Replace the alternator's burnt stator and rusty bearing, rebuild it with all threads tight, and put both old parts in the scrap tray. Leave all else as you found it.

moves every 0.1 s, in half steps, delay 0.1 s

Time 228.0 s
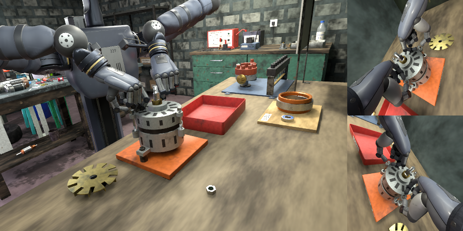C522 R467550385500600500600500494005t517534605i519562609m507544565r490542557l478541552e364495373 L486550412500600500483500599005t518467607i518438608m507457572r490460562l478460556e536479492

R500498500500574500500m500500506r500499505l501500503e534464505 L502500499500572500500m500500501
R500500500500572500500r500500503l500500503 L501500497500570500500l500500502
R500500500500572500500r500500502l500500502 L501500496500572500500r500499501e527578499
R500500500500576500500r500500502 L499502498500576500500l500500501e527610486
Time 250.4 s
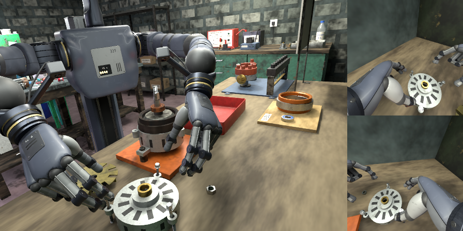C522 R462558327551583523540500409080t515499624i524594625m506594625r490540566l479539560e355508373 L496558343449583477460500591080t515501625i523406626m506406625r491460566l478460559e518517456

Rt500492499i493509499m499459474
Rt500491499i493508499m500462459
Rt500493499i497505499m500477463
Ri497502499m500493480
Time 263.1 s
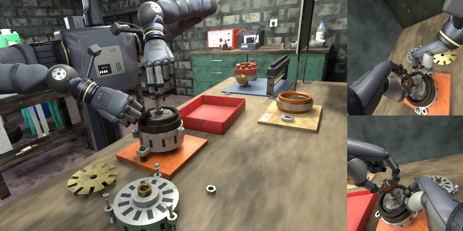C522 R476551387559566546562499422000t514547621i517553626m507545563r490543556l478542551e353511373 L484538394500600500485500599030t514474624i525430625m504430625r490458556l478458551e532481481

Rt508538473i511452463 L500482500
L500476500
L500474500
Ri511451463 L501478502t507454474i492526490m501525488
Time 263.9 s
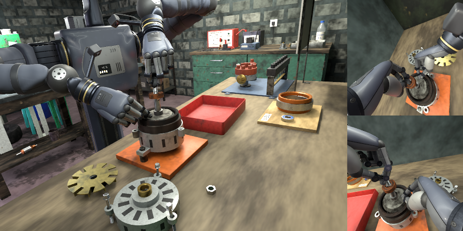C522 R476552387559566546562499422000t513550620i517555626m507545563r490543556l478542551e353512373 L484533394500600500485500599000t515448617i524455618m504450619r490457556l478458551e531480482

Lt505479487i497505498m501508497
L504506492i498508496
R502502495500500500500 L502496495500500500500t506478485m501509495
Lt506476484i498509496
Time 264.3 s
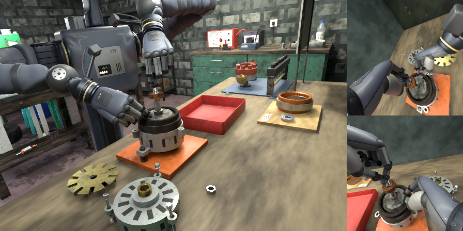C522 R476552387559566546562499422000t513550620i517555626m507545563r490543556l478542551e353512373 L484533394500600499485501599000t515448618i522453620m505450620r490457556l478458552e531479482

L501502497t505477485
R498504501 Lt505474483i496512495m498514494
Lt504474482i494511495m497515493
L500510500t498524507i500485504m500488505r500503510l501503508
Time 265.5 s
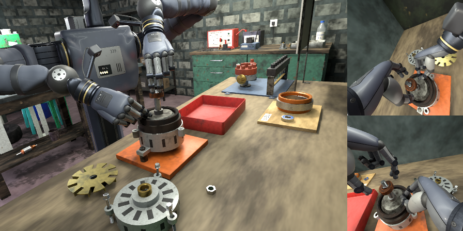C522 R476552386559566546562499421000t514542621i520551626m507546559r490544553l477544548e353512373 L484533394500600499485501599055t514490624i525420626m506420626r490460566l479461559e531479482

Rm500498506r500498505l502497505
Rt502513495i502487495m500499506r500498505l501498504 Lt501498500
Rt505530486i506469482
Rt508542473i506458466m500500501r499500500l501500500
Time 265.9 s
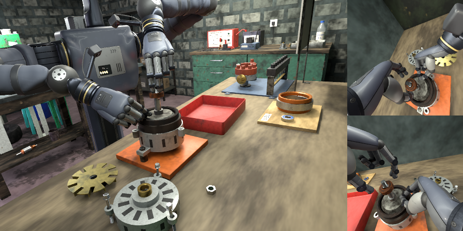C522 R476552387559566546562499422000t514543620i523547625m507544566r490542559l479540554e353512373 L484533394500600499485501599050t515486624i524421625m507421626r490460566l479461559e531479482

Ri506463468m500500498r500501498l500501498
Rt510529480i507476478m500500497r500501497
Rt510523485i504488489m500500498l500501498 L498502501
Rt509519488i502495497m500500498r500501498
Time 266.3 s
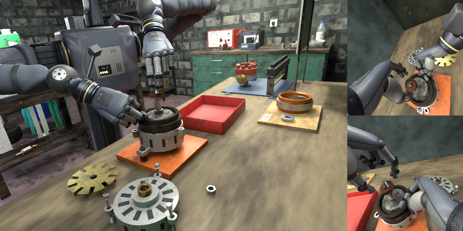C522 R476552387559566546562499422000t510560612i523521608m506547565r490542557l478541552e353512373 L484533394500600499485501599049t515486624i524421625m507421626r490460566l479461559e531479482

Rt503475511i495532518m500498503r500499502l501499502
Rt502476511m500496509r500497510l501497508 L500500500
Rt501476510i497528514r500498509
Rt502482506l500499505
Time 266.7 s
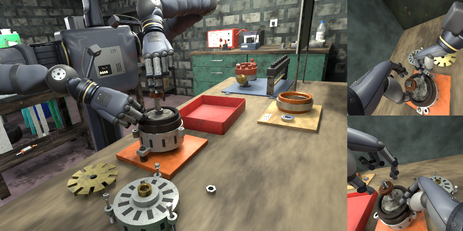C522 R476551386559566545562498422000t510551618i519538620m506544572r490540563l479539557e353512373 L484533394500600499485501599049t515486624i524421625m507421626r490460566l479461559e531479482

R499508503501500502500t502484505i500515506 L500510500496500499500
R499514504503500503500 L500520500491500499500
R499514503t502485505i501513505 L503526501489500498500
R498510501501500504500 L503526501489500498500
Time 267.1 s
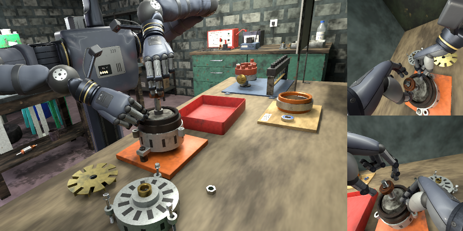C522 R476552387559566546562499422000t510550618i519541622m506544574r490540566l479539559e353512373 L484536394501600495485505599049t515486624i524421625m507421626r490460566l479461559e532480482

Rt500485504i501513504 L502518499492500501500
Ri502512504
hold
Rt499484504m500499500 L498500501t500498500i500502500m500503500
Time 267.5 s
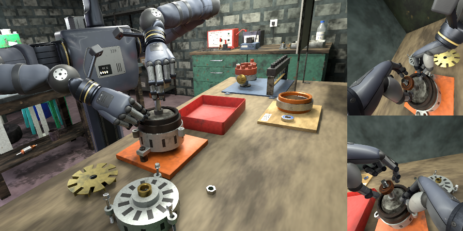C522 R476552387558567546562500422000t511549617i520542623m506544574r490540566l479539559e353512373 L485539394501599490485510598049t515486624i524421625m507421626r490460566l479461559e534483483

Ri502512504 Lt500495500i500505500m500505500
Rt499483503i503509503m500500499 Lm500505500
Rt499485503i503507502m500500497r500500498l500501498 Lt500496500i500505500m500505500
Rm500500497r500500497l501500497 L499500498t500496500i500504500m500505500
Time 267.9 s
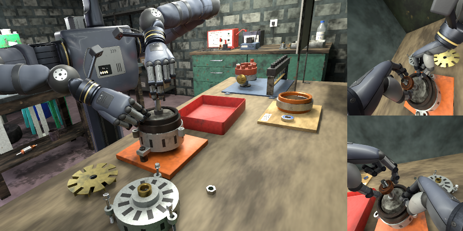C522 R476553387558567546562500422000t511544617i521545624m506544574r490540566l479539559e354512373 L485539394501599490485510598040t515481624i524426625m507426625r490460566l479461559e534483484

Rt498494502i502501501m500500497r500500497l501500497 Lt500496500i500504500m500505500
Rt499514493i505480490m500500497r500500497l500501498 Lt500501500i500504500m500506500
Rt502530481i508466474m500500497r500500497l500501498 Lt500499500i499500500m500501500
Rt504533477i513463468m500500497r500500497l500501498 Lt501482496i499507498m499508497r500500499l500500499
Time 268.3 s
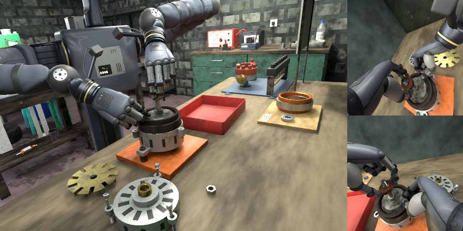C522 R476552387558567546562500422000t509542617i518542622m506544570r490541562l479540556e354512373 L485539394501599490485510598036t515481625i524429625m507431626r490460566l479461559e534483483

Rt504521487i511484485m500500497r500500497l501501498 Lt504462487i498517495m499517492r500500497l501500497
Rt501501500i505505505m500500497r500501497l500501498 Lt505455480i497524492m499523489
Rt500494506i500511511m500500497r500501497l500501498 Lt505456480m499523489r500500497l501499497
Rt499487508i503517513r500501497l500500498 Lt506454478i497525491m499525488r500500497
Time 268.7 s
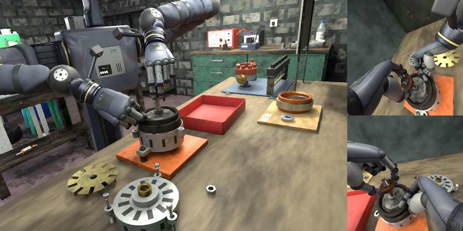C522 R476553387558567546562500422000t512557608i522524611m506545566r490541558l479541553e354512373 L484539394501599490485510598031t515476624i524430625m506431625r490460563l479461557e534483483

Rt498481510i503518510m500500497l500501498 Lt506453477i497526491r500500497l500500498
Rt497475511i503521510m500500497r500501498l500501498 Lt507453476m500525488r500500497l500500498
Rm500500498r499502499 Lt507452475m500525488r500500497l500500498
Rt498486506i503506503m500499502r499500502l501499502 Lt507451474i495526490m501525488l500499498
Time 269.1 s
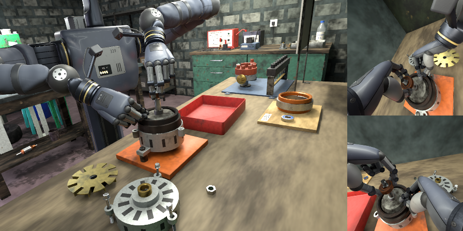C522 R476552387558567546562500422000t512546616i522543623m506545562r490542555l478542550e353512373 L484539394501599490485510598029t515476624i525431625m503433625r490460560l479460554e534483483

Rt500511494i506481488m500499504r500499503l501498503 Li495527490r500499498l500499498
Rt502529481i509464471 Lt507450473i496528489m501526487
Rt503532478i513464467m500501500r500501500l500501500
Rt504519488i511485487m500500497r500501497l500501498 L499500498506500500500m497526487r500499499l500499499
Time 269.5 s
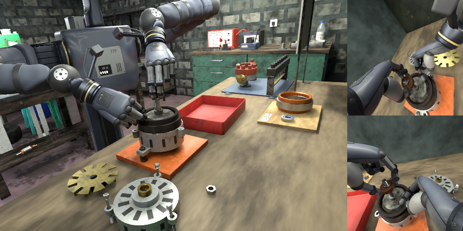C522 R476553388558567546562501422000t511555610i523522608m506544566r490541558l479540553e354512373 L485539394501599490485510598030t515476624i528432625m509432625r490459558l478459552e534483484

Rt500498503i504509510m500500497 L497498497517500500500
Rt499489508i500513513m500501498r500501498l500501498 L497494497520500501500e484486486
Rt498484510i502518513m500501497r499501498l500501498 L497490499t510450473r499499499
Rt497479511i502519512r499501498 L500486500503502501500
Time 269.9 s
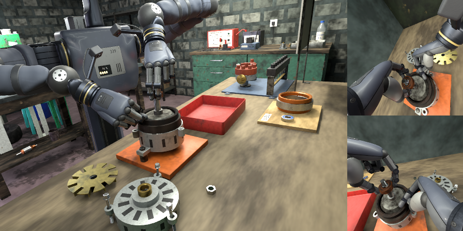C522 R476553386558567546562500421000t512559608i522525612m506547563r490543555l478542550e353512373 L485539393500600500485500599029t512476624i530433625m511431625r490458557l478458551e532481481

Rt497474512i503523513m500501498r500501498l500501498 L501484502t512449472m494527487r499499499
Rt497474512i504517508m500499500r500501500l500500501 L501480502
Rt498494503i503498499m500497503r500499503l501498503 L498476501
Rt500518489i507472480m500497504r500499504l501498504 L497474499
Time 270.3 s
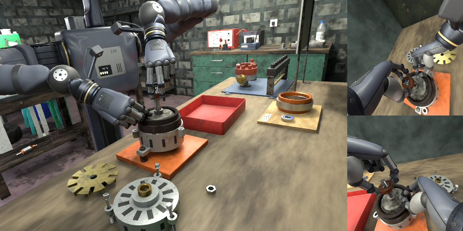C522 R476553386558567546562500421000t513544617i524549625m506547561r490544554l478543549e353512373 L485538394500600501486499599028t515476624i529433625m504433625r489458556l478458551e532481481

Rt502530479i506463469m500499502l501499502 L497472499t506450472i491524491r500499500
Rt502525483i510473477m500501499r500501499l500501499 L499480503t506452472i491525490m502526487
Rt502511494i509494495m500500497 Lt503463477i494520492m501522490
Rt500494506i502510510m500501498r500501498l500501498 Lt503476485i498518492m500505500
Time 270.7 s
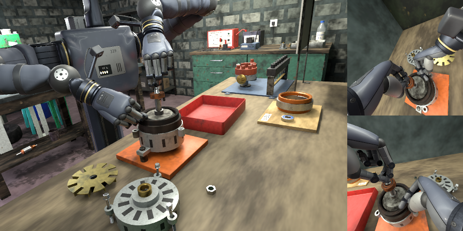C522 R476553388558567546562500422000t511562606i524519604m506546563r490543556l478542551e354512373 L483534395500600500486500599000t518448615i520444622m505458614r490457556l478458551e531480482

R503504497t499488509i499513512m500501498r500501498l500501498 Lt504476485i501522491m500503501
Rt498483510i502519514m500500498r499501498 Lt498516509i505492502m501487510r500502507l501502506
Rt497478511i502522514m500501498r499501498l500501498 Lt497513509m501491510r500503510l501503509
Rt497472512i503524513m501499498 Lt498512508m501493507
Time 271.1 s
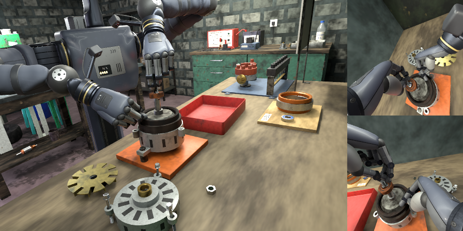C522 R476552387558567546562500421000t512558610i519531616m506547561r490544554l478543549e353512373 L484533393500600500486500599000t518446617i525439625m505455620r490459560l479460554e531479482

R502500499500500500500m501498502r500499502l501499502 L502500499500500500500t497509506
Rt497483506m500497504r500499504l501498504 Lt499495498i499510498m500504497r500500499l500500499
Rt498492503i499502501m500498505r500498505l501498505 Lt502475484i497522493m499514490r500500497l501500497
Rt499496502i499500500m500499504l501498503 Lt505464470i496527488m497521485
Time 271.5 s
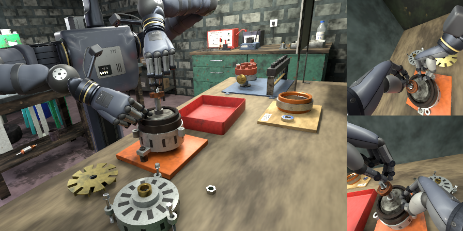C522 R476552386558567546562500421000t512537620i523549625m507544563r490543557l478542551e353512373 L485533393500600499486501599000t518448621i524438625m506453623r490460565l479461559e531479482

Rt500497502i498499500m500500503r500499502l501499502 Lt505466472m498517488r500500497l501499497
R499504503t500500501i498496498m500500502 L500502500t505470476m499510494r500500497
Rt503520492i502477487m500500502r500500501l501500501 Lt505473478i496524489m499505497l500500498
Rt505537479i507463472m499500500 Lt504476480i497521491m499502498r500500498l500500498
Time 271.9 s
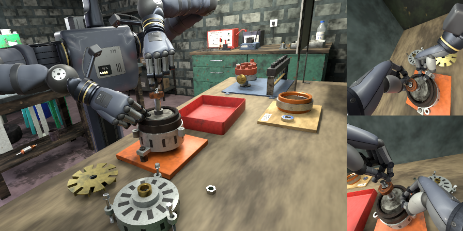C522 R476552386558567546562500421000t514537622i520546624m507544567r490541560l479540554e353512373 L485533393500600499486500599000t517441617i524440624m505466615r490460561l479460555e531479482

Rt506540475i510462467m500500497r500501497l500501498 Lt502491491i498512496m500491503r500499500l501500500
Rt510540473i512463466r500501497 Lt499524506i499491502m501474508r500500503l500500503
Rt509523484i506484484m500500497 L499500498t497547511i501475505m500458509r500500504
Rt508516490i502493495m500500498r500501498l500501498 Lt498548511i502474504m498461508r500500504l500501503
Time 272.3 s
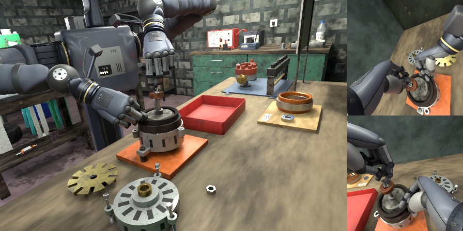C522 R476552387558567546562500422000t511559611i523519605m506545565r490542558l478541552e353512373 L485533393500600499486501599000t516440613i524444623m505455618r490460562l479461556e531479482

Rt508515491i502494496 Lt497540507i500482502m500475503r500500502l500500502
Rt507514492i503490491 Lt498536504i499493500m501492500r500500502l500500502
Rt506513493i503487487m500499498 Lt498538504i498499499
Rt505510495i503489490m500500498r500501499 Lt498540504
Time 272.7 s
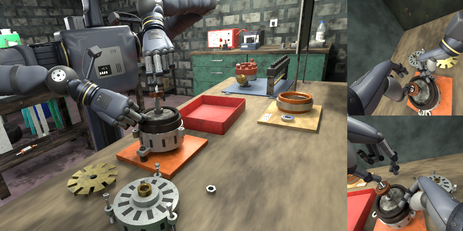C522 R475553386558567546562500421000t513561610i522523610m506547566r490543556l478542551e353512373 L484532392500600499486501599039t516474621i525420627m505420624r490460565l478461559e531479482

Rt504504499i503495496m500501497r500501498l500501498 Lt500509501m501500501
Rt503498502i502501501 Lt500491501
Rt502492505i501506505m500501498r500501498 Lt501486501
Rt501485507i500513509m500500498r499501498l500501498
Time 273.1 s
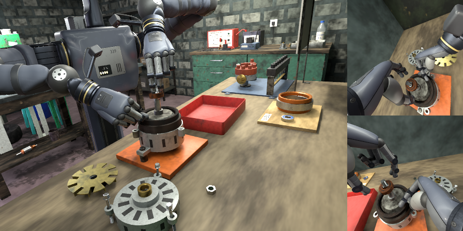C522 R476552386558567546562500421000t513560612i522524611m506549564r490544554l478543549e353512373 L485533393500600500486500599057t514492624i524420626m506420625r490460566l478461560e531479482

Rt500479509i499519511m500500498
Rt500474510i500523512m500499498l500500501
Ri503518508m501496500r500499502l501498503
Ri501511504m501496502r500499504l501497505
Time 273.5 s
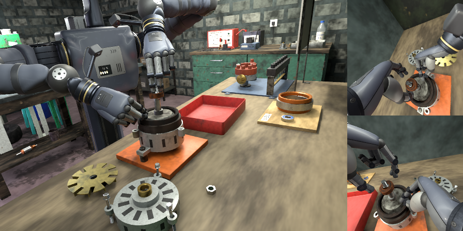C522 R476552387558567546562499422000t511548617i520540622m506548562r489544553l477543548e353512373 L485533393500600499486501599051t515486625i524420626m506420625r490460566l478461560e531479482

Rt500485505m500497504r500498505
Rr500499504l501499503
Rt500486504i502509504m500499503l501499502
Rl501500502
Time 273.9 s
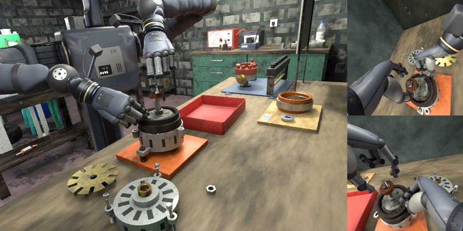C522 R476552387558567546562499422000t510546618i520541622m506544566r490542559l478541553e353512373 L485533393500600499486501599051t515486625i524420626m506420625r490460566l478461560e531479482

Rt500487503r500500501
Ri502508503 L497500499
hold
Rt500513495i502482491m500500501r500499501
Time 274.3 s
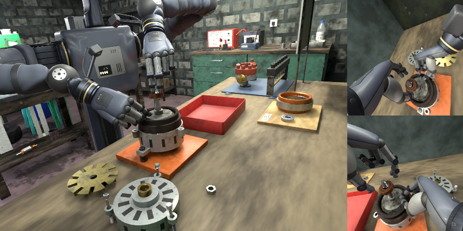C522 R476552386558567546562500421000t512537620i522549625m507543568r490542560l479541555e353512373 L484533393500600499486501599051t515486625i524420626m506420625r490460566l478461560e531479482

Rt504532483i506465476m500501500r500499500
Rt506540474i512461465m500501498r500500498l500500498
R500506500i513463467m500500497 L500506500493500498500
R500510500t508520487i506487487m500500497r500501497l500501498 L501520502482500496500
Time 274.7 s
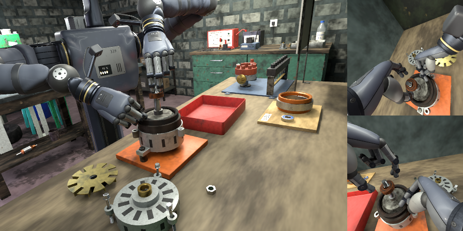C522 R476552387558567546562500421000t511558610i523520606m507545566r490541559l478541554e353512373 L484533393500600499486501599051t515486625i524420626m506420625r490460566l478461560e531479482

R501510502t507514493i502496498m500500498l500501498 L502528506473498497500
Ri502495497r500501498 L503530508471498498500
Ri503492493m500499498r500501498 L499522504478500497500
R499504498503498501500t506512494i504489490m500499498 L498512501
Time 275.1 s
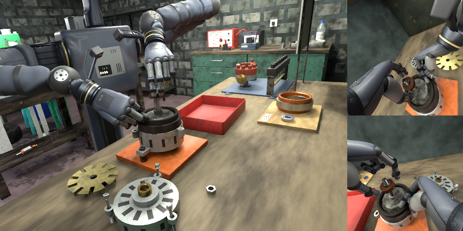C522 R476553387558567546562500421000t513561609i522523610m506548566r490542557l478542551e353513373 L485539394503598480485520597051t515486625i524420626m506420625r490460566l478461560e535483485

Rt504507498i503493494m500500497r500501498l500501498
R499502498500500500500t503500501i502498499m500500497r500501498
Rt501494504i501504503m500500497r500501498l500501498 L502500499t500496500i500505500m500505500
Rt501488507i500509507m500500498r500501498l500501498
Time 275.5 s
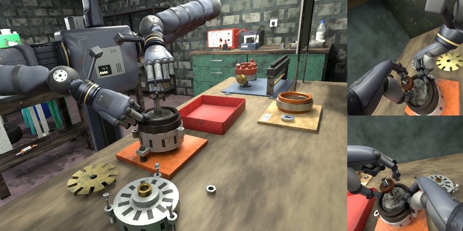C522 R476553387558567546562500422000t513561611i522524611m506549565r490544555l478543549e353512373 L484539394503597478486522596050t515486625i524420626m506420625r490460566l478461560e536484485

Rt500482508i499516510m500500498r500501498 Lt500496500i500506500m500505500
Rt500476510i499522512m500500498l500501499 Lt500496500i500506500m500505500
Rt500475509i500522511m500498499r499500501l501499502 Lt500496500i500506500m500505500
Rt500478508m500496501r500499504l501498504 Lt500496500i500506500m500505500
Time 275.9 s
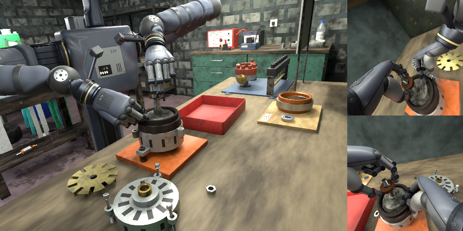C522 R476553387558567546563500422000t512553615i519535619m506548563r490544553l477544548e354512373 L485539394503597478486522596038t515481625i524428626m506428625r490460566l478461560e536484486

Ri502514505m500496503r500498505l501498505 Lt499500500i500501500m500505500
Rt499482507i502513505m500498504r500498504l501498504 Lm500505500
R500500500500500500500m500499503r500499503 Lm500502500
Rt499483506i503512506l501499502 Lt500493499i499506499m500501499r500500499l501500499
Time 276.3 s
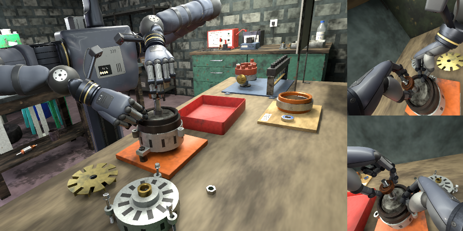C522 R476553387558567546562499422000t511550616i520538620m506544566r490541559l478541553e353512373 L485539394503597478485522596036t515481625i524429626m506432626r490460566l478461560e536484486

Rm500500501 Lr500500497l501500498
Rm500500501 Lt501493499l501500497
Rt499488503 Lr500500497
Rt501512495i503480490m500500501r500500501 Lt503472492i498514496m500511496r500499498l500499498
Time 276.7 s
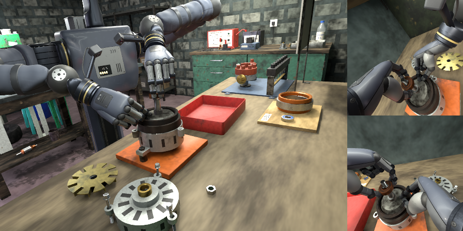C522 R476552386558567546562499422000t512540620i523549625m506544568r490541560l479540555e353512373 L485539394503597478486522596034t514480625i524431626m506432625r490460563l479461557e536484486

Rt505531483i506463474m500500499r500500499 Lt506454481i497524492m499520491r500499498
R501506504t506535478i509463468l500501499 Lt508447473i496529489m499524488r500500497l500500498
R501512504501500502500t506522488i509481485m500500501r500500501l500500501 Li496529488m499524488r500500497l500500498
R501510502t501489506i500523512m500499505r500499504l500500503 Lt508451476i497529489m499523489l500499498
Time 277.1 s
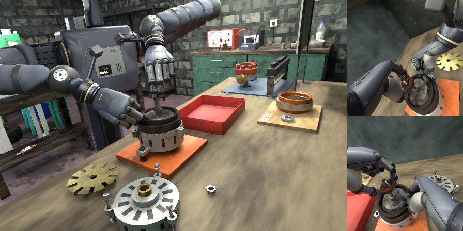C522 R476553387558567546563499422000t511558611i523520606m506545567r490541560l479540554e353512373 L485540394503598478486522596030t514477624i522431626m506433625r490459560l479460555e536484486

Rt499475512i497541521m500500505r500499505l500500503 L500498500t506458482i500526491m500520491r500499497l500499498
Rt500470511i499540518r500499505l500500503 Lt506454479i500528490m502520491l500499498
Rt498473509i501528510m500500504r500500502 Lt505455480l500499498
R498508505503500501500t500474508i499518505r500500501l501499502 Lt505454479r500499499
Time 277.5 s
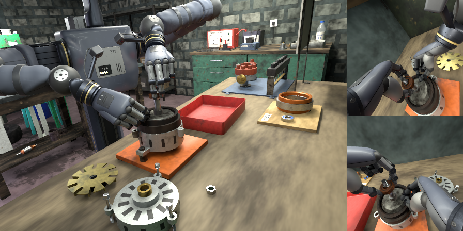C522 R476553387558567546562499422000t511548616i520550623m506545572r490540565l478540558e354512373 L485539394503598478485522596030t515478624i523431626m504435625r490459557l478459552e536484486

Rt500485506 Lt505458482i498525491m501518492l500499499
Rt501494501i500489496m500500499r500500499l500499500 Lt506454479i497527490m501521490r499499499
Rt503516492i504471484m500500497r500500497l500500497 Lt509448473i496530488m500524488r499499499
Rt506534479i507458469 L499498496507500502500m500525487
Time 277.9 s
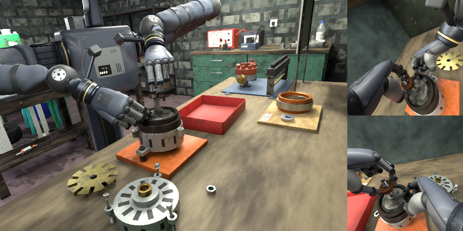C522 R475552387558567546562500422000t514536621i520554624m506544574r490540565l479539559e353512373 L485539394503598478486522596030t512477624i522431626m505434625r490458556l478458551e536484486

R505510502t506534480i508469475m500500497r500500497 L501496496513500502500i500531487
Ri509471477m500500497r500500497l501501498 L503496497516500503500t509448472i504532487m505522488
Rt503491507i498516507m500500503r500500503l500500503 L503494497516500503500t506447472m506520490
Rt505496505i498513508m500500503r500500503l500500503 L501492496516500503500
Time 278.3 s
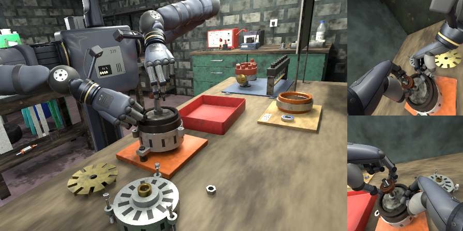C522 R476553388558567547562500422000t511550614i521533612m506544570r490540561l479540556e353512373 L485539394502599488485512598029t518478624i519431626m503437624r490457556l478458551e534483484

Rt505483509i496525511m500500504r500501503l500499503 L497492497513500502500
Rt505481508r500500502 Lt502448472m505516492
Rt505482508 L499494498503500501500
Rt502480507 L497494499
